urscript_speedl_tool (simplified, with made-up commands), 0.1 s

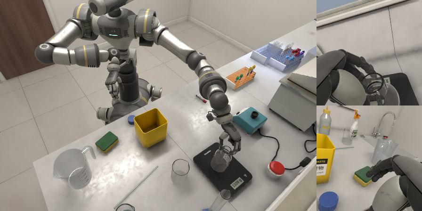R -185 713 740, 32 88 -34, -32 -24 -92, 64, tips 12 1 104, 20 78 106, 6 78 105, -9 34 56, -18 33 50. L 287 713 416, -19 90 -39, -80 10 60, 28, tips 15 -19 104, 23 -60 106, 2 -58 105, -8 -36 47, -18 -35 42. Camera 857, 1 74 68, 100 -2 0

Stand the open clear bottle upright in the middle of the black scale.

right: speedl(in_tool([0.000, 0.000, 0.000, 0.00, 0.00, 0.00]), a=5)
right: rq_move(50)
right: set_thumb([0.000, 0.000, 0.000])
right: set_index([0.000, 0.000, 0.000])
right: set_middle([0.000, 0.000, 0.000])
right: set_ring([0.000, 0.000, 0.000])
right: set_little([0.000, 0.000, 0.000])
left: speedl(in_tool([0.001, 0.005, -0.013, 0.00, 0.00, 0.00]), a=5)
left: rq_move(211)
left: set_thumb([-0.010, 0.210, 0.110])
left: set_index([0.021, -0.119, 0.040])
left: set_middle([-0.012, -0.090, 0.040])
left: set_ring([0.000, 0.000, 0.000])
left: set_little([0.000, 0.000, 0.000])
